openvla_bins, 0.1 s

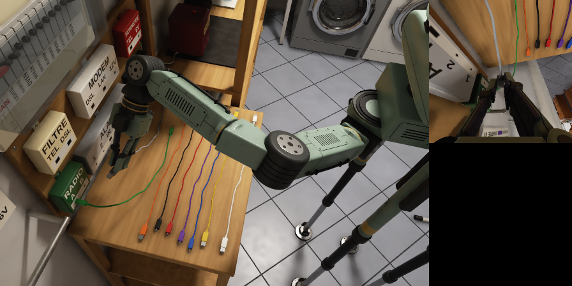R -247 47 806, -36 87 34, 85 46 -25, 14. Base. Camera 873, 6 -61 -79

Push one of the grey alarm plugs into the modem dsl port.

134 122 120 126 143 148 0 128 128 128
